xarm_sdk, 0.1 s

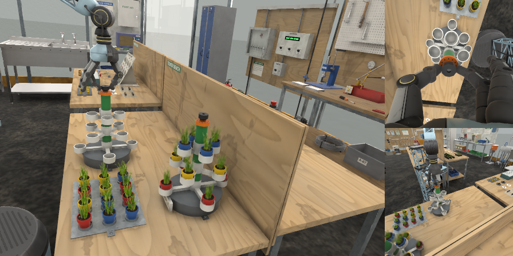R 535 -339 1126, 0 0 -100, -95 32 0, 32, tips 0 -29 175, 30 95 176, 0 27 177, -30 96 176. Camera -15 -1368 1408, 69 62 -37, 69 -72 10
arm.set_servo_cartesian([535.3, -339.2, 1126.4, -179.8, 0.0, -108.4])
arm.set_gripper_position(180)
arm.move_thumb(0.0, -28.9, 175.0)
arm.move_index(30.3, 94.9, 176.4)
arm.move_middle(0.0, 26.6, 176.9)
arm.move_ring(-30.3, 96.1, 176.1)

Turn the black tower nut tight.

arm.set_servo_cartesian([535.3, -339.2, 1126.3, -179.8, 0.0, -108.3])
arm.set_gripper_position(225)
arm.move_thumb(0.0, -33.1, 175.0)
arm.move_index(30.3, 95.7, 175.9)
arm.move_middle(0.0, 29.8, 177.1)
arm.move_ring(-30.3, 96.0, 176.2)
